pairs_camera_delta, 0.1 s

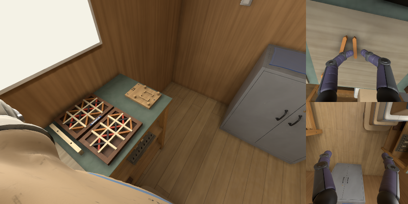R 451 275 223, 0 66 75, -85 -39 34, 126, tips 0 -74 146, 0 74 147. L -577 370 526, 0 66 75, 39 -69 61, 17, tips 0 18 146, 0 -16 146. Base. Head 31 49. Camera 692, 0 -66 -75

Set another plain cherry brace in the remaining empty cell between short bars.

R: position x=+0 y=+0 z=+0 | L: position x=-1 y=+1 z=-1 rotation rx=+0.4 ry=+0.1 rz=+0.2 thumb thumb_x=+0 thumb_y=-1 thumb_z=+0 index index_x=+0 index_y=+0 index_z=+0 | base forward=+0 left=+0 turn_left=+0.0
